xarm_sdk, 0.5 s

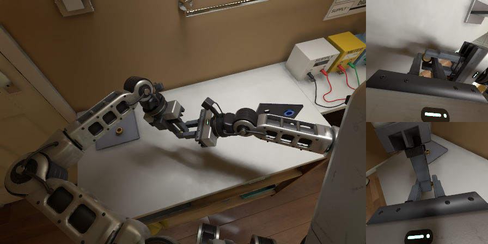R 403 272 123, 0 87 -50, 100 0 0, 27. L 402 275 123, 0 -49 -87, 0 -87 49, 27. Base. Camera 84 174 690, 52 15 -84, 22 -98 -4
right.set_servo_cartesian([402.8, 271.8, 123.1, -180.0, -59.9, 90.1])
right.set_gripper_position(207)
left.set_servo_cartesian([401.6, 274.8, 122.6, 150.4, -0.2, -0.1])
left.set_gripper_position(207)
base.move(0.0, 0.0, 0.0)

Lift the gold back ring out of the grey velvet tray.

right.set_servo_cartesian([404.0, 266.0, 125.7, -180.5, -59.4, 90.5])
right.set_gripper_position(8)
left.set_servo_cartesian([401.4, 278.0, 128.6, 150.2, 0.3, -0.1])
left.set_gripper_position(307)
base.move(-0.1, 0.0, 0.0)
